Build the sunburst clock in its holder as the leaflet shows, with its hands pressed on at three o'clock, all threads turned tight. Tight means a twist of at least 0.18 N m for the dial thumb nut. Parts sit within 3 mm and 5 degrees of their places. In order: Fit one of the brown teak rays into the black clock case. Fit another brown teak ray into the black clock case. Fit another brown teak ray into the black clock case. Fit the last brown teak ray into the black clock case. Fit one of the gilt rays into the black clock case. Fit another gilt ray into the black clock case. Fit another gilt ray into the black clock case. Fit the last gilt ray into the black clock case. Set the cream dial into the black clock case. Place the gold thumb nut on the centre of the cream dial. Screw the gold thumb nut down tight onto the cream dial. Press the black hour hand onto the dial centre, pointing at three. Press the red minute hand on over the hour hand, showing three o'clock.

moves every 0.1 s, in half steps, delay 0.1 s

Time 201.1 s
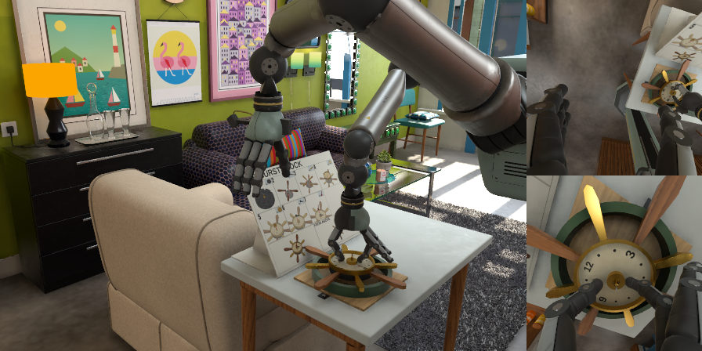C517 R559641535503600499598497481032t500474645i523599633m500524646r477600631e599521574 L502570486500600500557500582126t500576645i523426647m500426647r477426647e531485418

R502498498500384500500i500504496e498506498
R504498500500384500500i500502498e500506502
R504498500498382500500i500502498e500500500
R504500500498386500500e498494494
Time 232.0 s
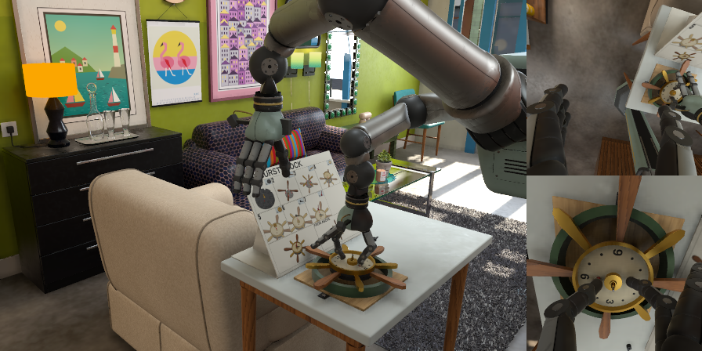C517 R559641535497600501414497550034t500474645i523603629m500525647r477603629e609551585 L502570486500600500557500582126t500576645i523426647m500426647r477426647e530484418

R504500500500424500500e488454498
R504500502498410500500
R504500502498404500500
R502500500500406500500e494470496
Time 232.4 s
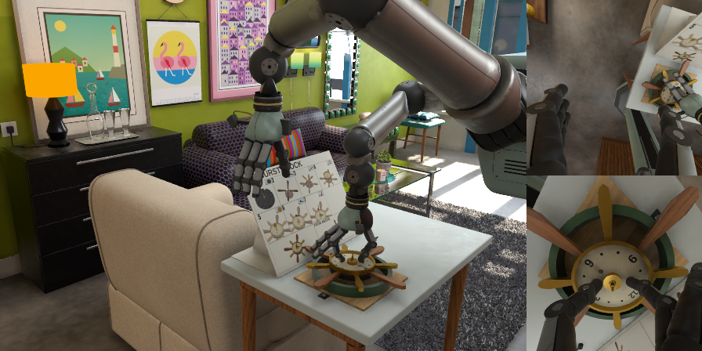C517 R559641535497600499400497493034t500474645i523603629m500525647r477603629e606541585 L502571486500600500557500582126t500576645i523426647m500426647r477426647e530484418

R502498500500404500500e494480494
R502498500500404500500
R504500500498406500500
R502500500498404500500e492468490
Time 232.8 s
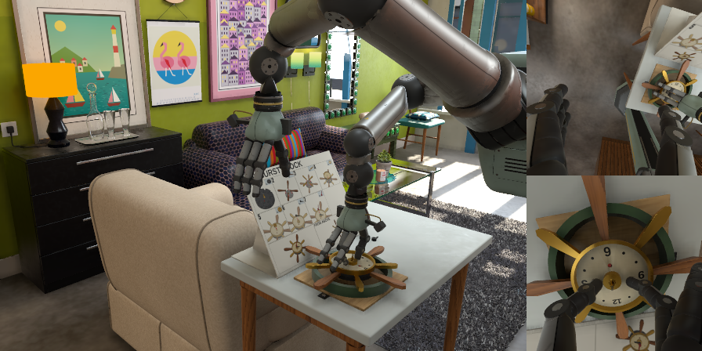C517 R559642535498600498430497428034t500474645i523603629m500525647r477603629e605536584 L502570486500600500557500582126t500576645i523426647m500426647r477426647e530484418

R504498500500406500500
R504498500500426502500
R502498500500464502500
R502498502500492500500
